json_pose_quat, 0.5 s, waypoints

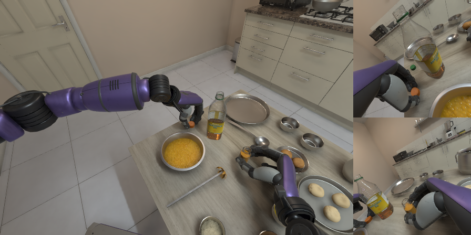R 658 -628 53, 58 64 -50, 74 -67 0, 35, tips 26 51 217, 41 111 220, 11 113 219, -18 74 99, -39 73 89. L 843 -360 26, 0 0 -100, -84 54 0, 28, tips 26 -53 217, 42 -109 219, 11 -106 218, -18 -75 98, -39 -73 89. Camera 259 -457 679, 67 20 -72, 22 -97 -7
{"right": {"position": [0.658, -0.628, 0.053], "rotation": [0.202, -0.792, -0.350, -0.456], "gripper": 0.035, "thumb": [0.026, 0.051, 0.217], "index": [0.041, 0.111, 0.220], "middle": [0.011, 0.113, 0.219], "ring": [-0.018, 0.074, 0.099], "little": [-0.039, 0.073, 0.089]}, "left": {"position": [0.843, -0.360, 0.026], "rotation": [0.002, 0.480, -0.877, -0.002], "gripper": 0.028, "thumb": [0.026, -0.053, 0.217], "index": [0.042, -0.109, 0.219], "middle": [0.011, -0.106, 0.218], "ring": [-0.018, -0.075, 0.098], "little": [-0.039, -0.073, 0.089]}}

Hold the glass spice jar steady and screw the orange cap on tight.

{"right": {"position": [0.654, -0.581, 0.105], "gripper": 0.020, "thumb": [0.029, 0.075, 0.211], "index": [0.039, 0.098, 0.216], "middle": [0.010, 0.100, 0.214], "ring": [-0.018, 0.075, 0.098], "little": [-0.038, 0.073, 0.089]}, "left": {"position": [0.840, -0.342, 0.054], "rotation": [-0.002, 0.484, -0.875, 0.001], "gripper": 0.014, "thumb": [0.029, -0.076, 0.211], "index": [0.039, -0.097, 0.216], "middle": [0.010, -0.097, 0.215], "little": [-0.038, -0.073, 0.089]}}
